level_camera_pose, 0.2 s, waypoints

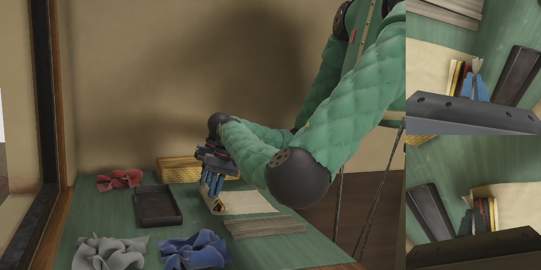R 9 407 1312, -25 97 -6, 94 26 22, 7. L 36 408 1180, -25 97 -6, -94 -25 -22, 8. Base. Camera 467, 0 18 98, 100 -1 0
R502602578475597494594526522007 L509602545475597494406475478008 B500500500

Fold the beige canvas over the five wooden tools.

R502601578475597494594526522006 L509601545475597494406474478006
